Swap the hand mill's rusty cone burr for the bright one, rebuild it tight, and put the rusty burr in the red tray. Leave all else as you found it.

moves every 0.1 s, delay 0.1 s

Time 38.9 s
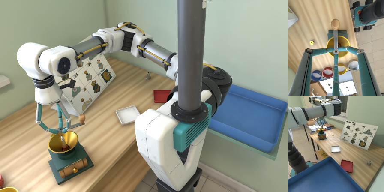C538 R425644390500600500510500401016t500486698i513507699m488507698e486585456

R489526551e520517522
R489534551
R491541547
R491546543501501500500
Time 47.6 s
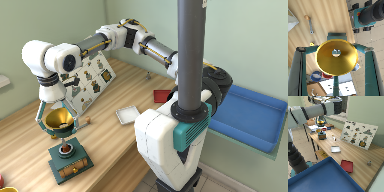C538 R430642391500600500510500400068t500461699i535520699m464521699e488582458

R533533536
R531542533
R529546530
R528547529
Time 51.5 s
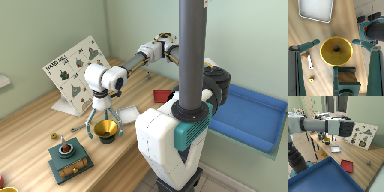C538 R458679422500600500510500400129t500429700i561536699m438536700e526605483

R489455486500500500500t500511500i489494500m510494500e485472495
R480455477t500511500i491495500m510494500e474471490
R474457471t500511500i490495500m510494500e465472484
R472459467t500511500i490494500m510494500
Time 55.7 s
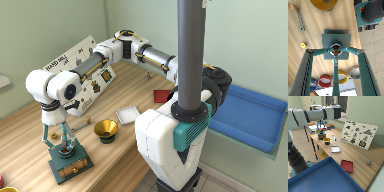C538 R425665386500600500510500400015t500487698i513508699m488507699e484592456

R500484499
R500471499
R500457498
R500449498
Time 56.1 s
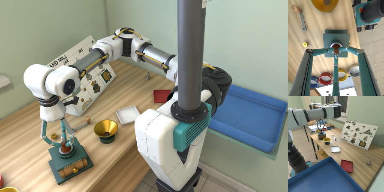C538 R425656386500600500510500400015t500487698i513508699m488507699e485588456

R500446498
R505450503500502500500
R514461514500507500500e517477511
R525476525500512500500
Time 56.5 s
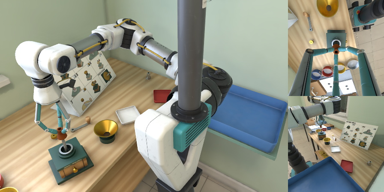C538 R427639387499600500507500400015t500487698i513508699m488507699e487578456

R534494536500516499500
R539507541500518499500
R541513544500520499500m520490492
R541514544500520500500
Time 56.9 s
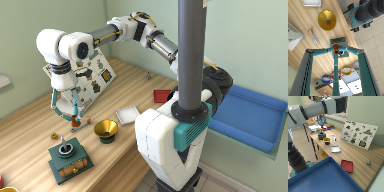C538 R438639400500600500488500401015t500487698i513508699m488507699e498578465

R541514543500520499500e553509533
R541515543500520499500e556509530
R541515543500520499500e559510527
R541515543500520499500e562511524
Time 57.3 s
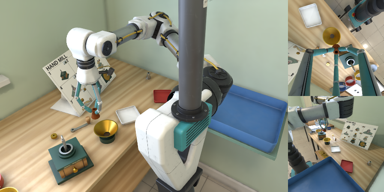C538 R453644416499600499463499407015t500487698i513507699m488507699e517581478

R542514543501520499500
R541514543501520499500t500512496i480490492m519489492
R541514543501519499500
R541514543500519500500
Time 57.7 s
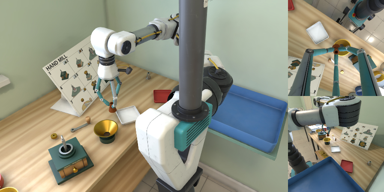C538 R468650433500600500441500419015t500487698i513507699m488507699e540585486

R541514543500520500500
R541514543501520500500
R541514543501520499500
R541514543501520499500e563510490
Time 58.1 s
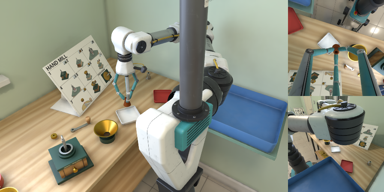C538 R484656449499600499423499436015t500487698i513507699m488507699e564591487

R541514544500520499500
R541514544500520500500
R541515543501520500500
R541514543501520500500
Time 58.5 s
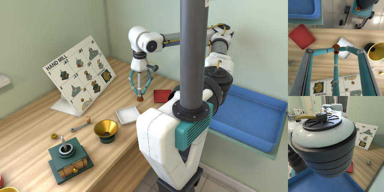C538 R499661466500600499409499458015t500487698i513507699m488507699e586595483

R541514543501520499500
R541513544501520499500
R541514544501519499500i479491492
R541514543501519500500
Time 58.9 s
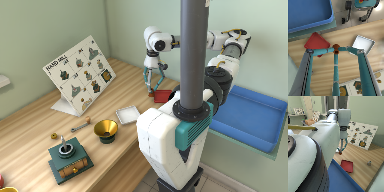C538 R514667482500600499402500482015t500487698i513507699m488507699e603598475

R540514541501519500500
R534514535501516500500
R523516524501511499500
R511516512
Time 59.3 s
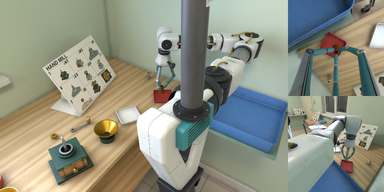C538 R527673497500600500400500504015t500487698i513508699m488507699e614599468

R504510503501502500500
hold
R500499498
Rm521490491
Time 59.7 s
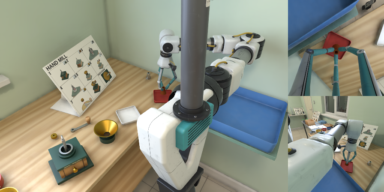C538 R529677499500600500400500507015t500487698i513508699m488507699e616599467

hold
hold
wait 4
R500497499
hold
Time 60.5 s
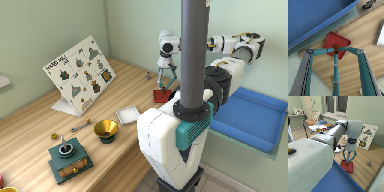C538 R529677499500600500400500507015t500487698i513508699m488507699e616599467

hold
hold
R500506498
R500514498
R500519498
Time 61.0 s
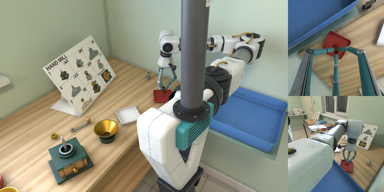C538 R529677499500600500400500507015t500487698i513508699m488507699e616600467

R499518499
R500511499
R500504499500501500500
hold
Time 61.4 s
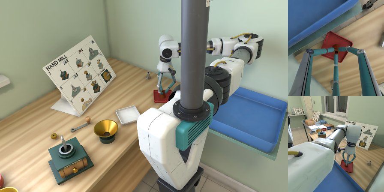C538 R529684499500600500400500507015t500487698i513508699m488507699e615600468

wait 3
Rt500508498i484493494m516493494
R500498499t500503499i495498498m505497498
Rt500499500i501500500m499500500
Rt500499500i501501500m499501500
Rt500498500i501501500m499501500
Rt500498500i501501500m498501500
Rt500494500i505503500m495503500
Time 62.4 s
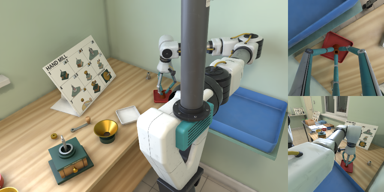C538 R529684499500600500400500508020t500484699i515509699m486509699e615600468

Rt500491500i507504500m492504500
Rt500492501
R500495498
R500487498
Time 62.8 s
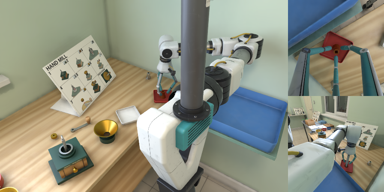C538 R529684499500600500400500508038t500475699i522513699m478513699e615600468

R498478502t500499500
R494471514i501500501
R488472528
R481481542
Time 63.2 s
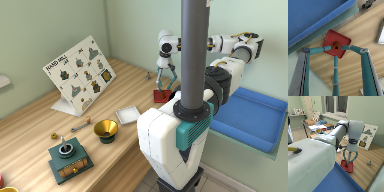C538 R527675504500600500400500508040t500474699i523513700m478513699e613600469

R477490551e464498524
R475495557
R475496559
R476497558
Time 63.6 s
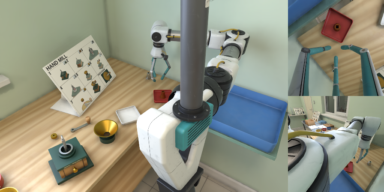C538 R519673524500600499400500508040t500474699i523513700m478513699e599599478

R476498557
R476498555
R479501549
R485507534
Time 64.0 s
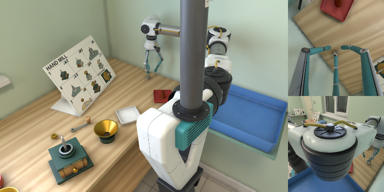C538 R511673542500600499400500508040t500474699i523513700m478513699e585599483

R492512518
R497509506e489502503
R500504501501500500500
hold
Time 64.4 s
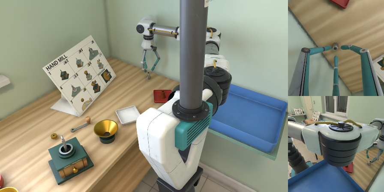C538 R508677550500600499400500508040t500474699i523513700m478513699e575600486

hold
hold
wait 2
R502507499
R504515500501499500500
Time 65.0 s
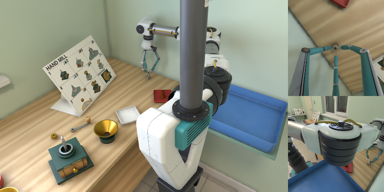C538 R508677550500600500400500508040t500474699i523513700m478513699e575600486

R504520500
R502518499t500503500i497498499m501499500
R501512499t500508500i492496500m506497501
Rt500511500i490494500m509495501
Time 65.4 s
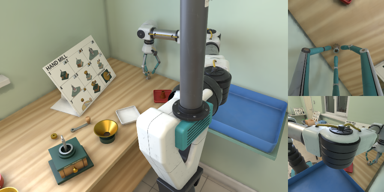C538 R509684550500600500400500507037t500476699i521512699m478512699e576602486

R500501499t500502499i497498499m503499499
Rt500508497i490494496m510494496
Rt500513496i483491494m516491494
Rt500517495i480489492m519489493
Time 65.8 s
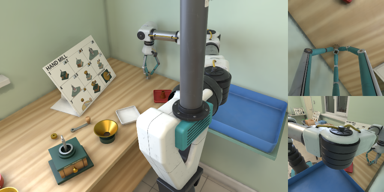C538 R509685550500600500400500507016t500485698i512507698m487507698e576603486

Rt500512497i485491495m515492495
R500497498i484490493m515491494
R500488498t500512496
R499478496i483490493m516491494
R495468488t500513496
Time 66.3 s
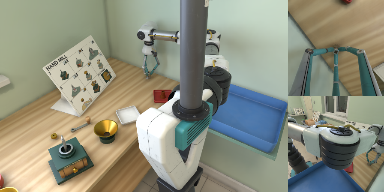C538 R509684550500600500400500507016t500486698i512507698m488507698e576603486

R490465476500499500500i483489493m517490494
R482470463500498500500i482488493m518490493e506490499
R476477452500497500500t500513495i482488492e505492499
R473483446499497499500e502494499
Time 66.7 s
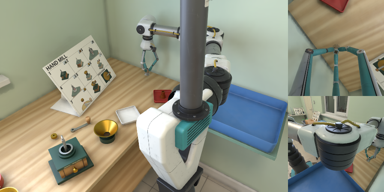C538 R504673541500600501400500505015t500486698i512507698m488507698e579599485

R473485444499497500500
R473485444
R473485444499497500500
R472485444499497500500
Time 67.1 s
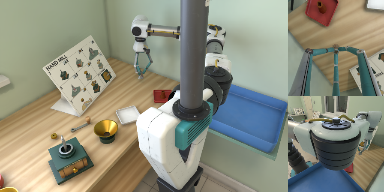C538 R496668524500600501400500502015t500486698i513507698m488508698e580598485

R472485444499497500500t500513496i481490492e487494503
R473485444500497500500
R473485444500497500500
R473485444499497500500
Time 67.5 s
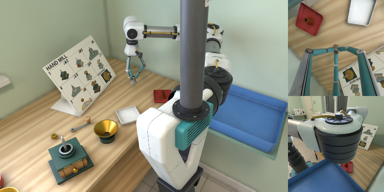C538 R486663504500600501400500498015t500486698i512507698m488508698e576596486

R473485444499497500500
R473485444e473492503
R473485444499498500500e470489502
R473485444499497500500
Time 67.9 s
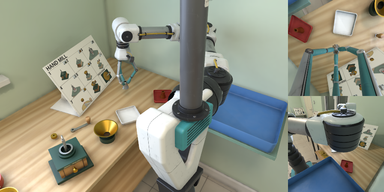C538 R476658484500600501400500495015t500486698i512507698m488507698e567594487

R473485444
R473485445500497500500
R472485445500497500500i480491492m518490492
R472485444500497500500e459489496
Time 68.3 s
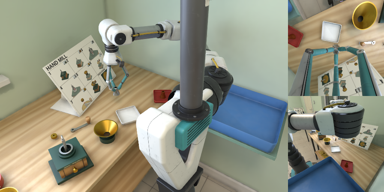C538 R466653464500600500400500492015t500486698i512507698m488507698e553590487

R473485444499497500500e457487493
R473486444499497500500e457487491
R473485445499497501500
R473485444500497501500
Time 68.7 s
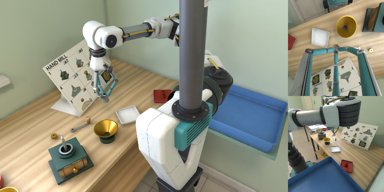C538 R455648444501600500401501488015t500486698i512507698m488507698e536585485

R473485444500497500500
R473485444500497500500
R473486444499497500500
R473486445e457485474
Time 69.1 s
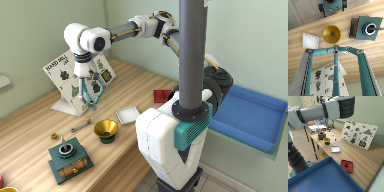C538 R445644424501600501401501484015t500486698i512507698m487507698e518580478

R473485445500497501500e457484470
R473485445500497501500
R473485444500497500500t500512496m520491492
R474487446500498500500
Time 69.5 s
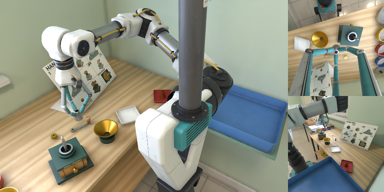C538 R434638402500600500402500480015t500487698i512507698m487507698e497574464

R476490450500498500500
R483500464
R490509479499499501500
R497510492499499501500
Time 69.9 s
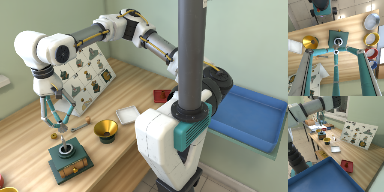C538 R427636387501600501402501478015t500487698i512507698m488508698e487572454

hold
hold
hold
hold
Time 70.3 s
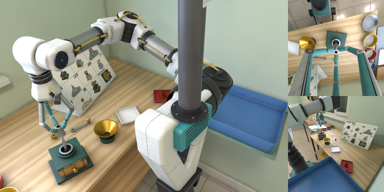C538 R426638385500600500403500477015t500487698i512507698m488508698e486574454

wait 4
R500500498
hold
hold
hold
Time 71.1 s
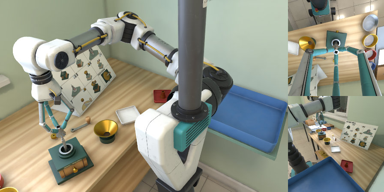C538 R426639385500600500403500477015t500487698i512507698m488508698e486574454

R500504500500495500500
R500510500501491500500
R500515500501492500500
R500515499
R500510498500499500500
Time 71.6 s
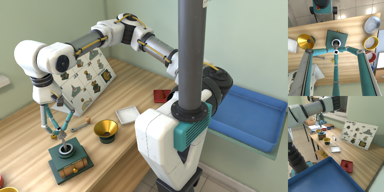C538 R426642386500600500405500470015t500487698i512507698m488508698e486576454

Rt500511497i479491492
R500501499
hold
hold
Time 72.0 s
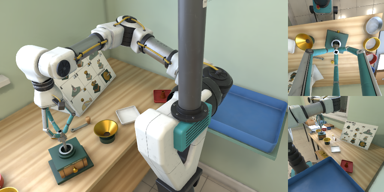C538 R426645386500600500405500469015t500486698i512507698m488508698e486578454

hold
R500500499
R500501499
R500503499
R500504498
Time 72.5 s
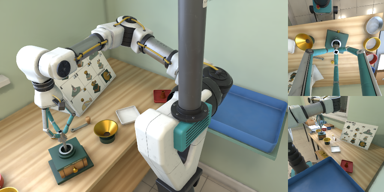C538 R426645386500600500405500469015t500486698i512508698m488508698e486578455

R500504498
R500504498
hold
R500501499i480489491m520492491
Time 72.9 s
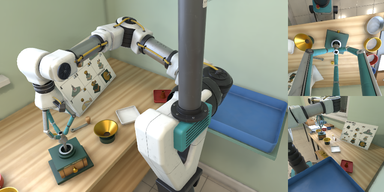C538 R426647386500600500405500469015t500486698i512508698m488508698e486579455

hold
hold
hold
R500509499e500503501
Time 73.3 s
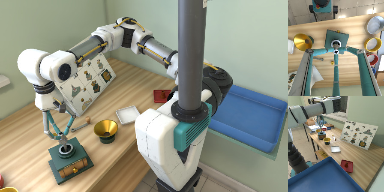C538 R426648386500600500405500469015t500486698i512507698m488508698e486579455

R500520499e500510503
R500531499e499515503
R500536499
R500534499t500512496m518491493
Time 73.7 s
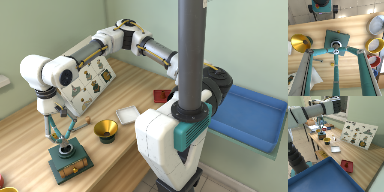C538 R426654386500600500405500469015t500486698i513507698m489508698e485582455

R500528499
R500516499
hold
hold
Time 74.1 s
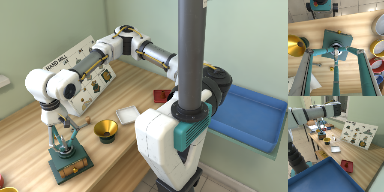C538 R426665386500600500405500469015t500486698i512507698m489508698e485588456

Rt500509497i484493494m514493495
Rt500503499i495497498m505498498
R500499499t500499500i501500500m499500500
Rt500499500i501501500m499501500
Rt500498500i501501500m499501500
Rt500498500i501501500m498501500
Rt500494500i505503500m495503500
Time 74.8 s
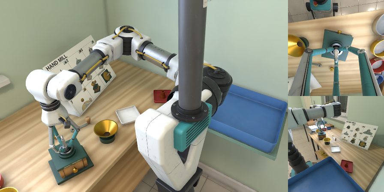C538 R426665386500600500405500469020t500484698i515509699m487509698e485588456

Rt500492501i507504501m492504501
Rt500493501m493503501
hold
R500494499t500498500i502501500
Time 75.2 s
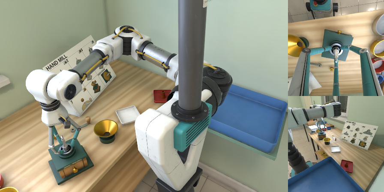C538 R426665386500600500405500469037t500475699i522512700m479513699e485588456

R500485499m499500500
R500475499
R500468498
R500463498
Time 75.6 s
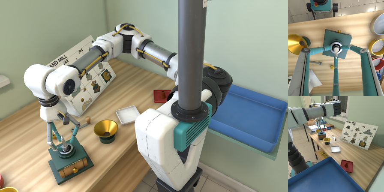C538 R426659386500600500405500469039t500474699i523513700m478513699e485586456

R500461498
R505463503500495500500t500494500i505503500m494503500
R512468511500486500500t500488500i510506500m490506500
R521479522500475500500t500484500i514508500m486508500e522493520
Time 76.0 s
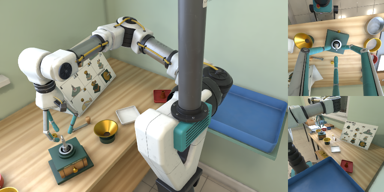C538 R427644387500600500407500463052t500467699i528516700m472516699e487578456

R529492533500466500500t500484500i515509500m485509500e531503530
R535505538500460499500t500484500i515509500m485509500e536514535
R537514539500458499500t500483500i515509500m485509500e538525536
R535521537501459499500t500483500i515508500m485509500e538527533
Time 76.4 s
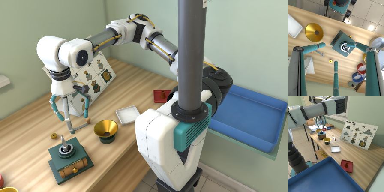C538 R437644399499600500429499430090t500448699i545526700m456526699e496579465

R533527535501461499500t500483500i515508500m485509500e538528529
R531531533501463500500t500487500i512507500m488507500
R530534531500464499500
R528535529501466499500
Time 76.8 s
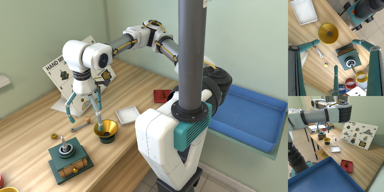C538 R449654412499600500470500404131t500428700i562536700m438536699e511589476

R526535527501469499500m499500500
R520531521501476500500
R513526513500485500500
R506518505500493500500
